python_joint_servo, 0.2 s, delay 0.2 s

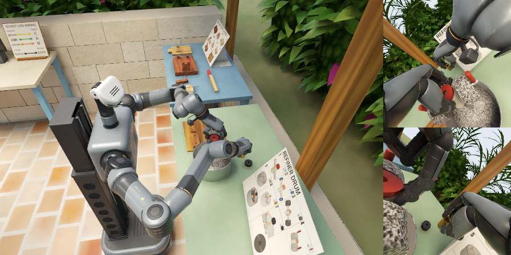R joints 71 78 -62 119 64 -41 40, 639 -125 168, 28 17 -94, 81 48 33, 15, tips 16 30 123, 25 61 125, 6 62 124, -13 42 57. L joints 81 37 -50 116 61 -100 69, 515 -60 211, -1 0 -100, -96 29 1, 35, tips 17 -21 124, 26 -71 125, 6 -72 125, -14 -43 57. Torso joints 542. Base. Camera 325 -835 1011, 8 73 -67, 99 -13 -2
right.servo_j([1.239, 1.368, -1.083, 2.068, 1.122, -0.715, 0.707])
right.gripper.move(0.015)
right.move_thumb(0.016, 0.030, 0.123)
right.move_index(0.025, 0.061, 0.125)
right.move_middle(0.006, 0.062, 0.124)
right.move_ring(-0.013, 0.042, 0.057)
left.servo_j([1.420, 0.646, -0.869, 2.023, 1.071, -1.738, 1.210])
left.gripper.move(0.035)
left.move_thumb(0.017, -0.021, 0.124)
left.move_index(0.026, -0.071, 0.125)
left.move_middle(0.006, -0.072, 0.125)
left.move_ring(-0.014, -0.043, 0.057)
torso.move(0.542)
base.move(0.000, 0.000, 0.000)

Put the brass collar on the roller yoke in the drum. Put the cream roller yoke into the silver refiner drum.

right.servo_j([1.238, 1.375, -1.081, 2.078, 1.120, -0.715, 0.712])
right.gripper.move(0.000)
right.move_thumb(0.019, 0.048, 0.118)
right.move_index(0.024, 0.052, 0.122)
right.move_middle(0.006, 0.055, 0.121)
left.servo_j([1.426, 0.646, -0.861, 2.026, 1.077, -1.746, 1.211])
left.gripper.move(0.020)
left.move_thumb(0.020, -0.054, 0.113)
left.move_index(0.024, -0.053, 0.120)
left.move_middle(0.006, -0.055, 0.119)
left.move_ring(-0.013, -0.043, 0.056)
